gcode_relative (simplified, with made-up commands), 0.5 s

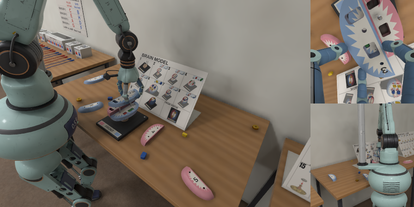R 343 48 166, -1 -3 -100, 28 96 -3, 64, tips 0 -37 146, 39 24 147, -33 19 146. Base. Camera 349 -611 598, 14 80 -58, 99 -14 4

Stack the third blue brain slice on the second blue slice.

G91 G1 X0.0 Y-0.1 Z-10.7 A0.0 B0.0 C0.0 S49.3
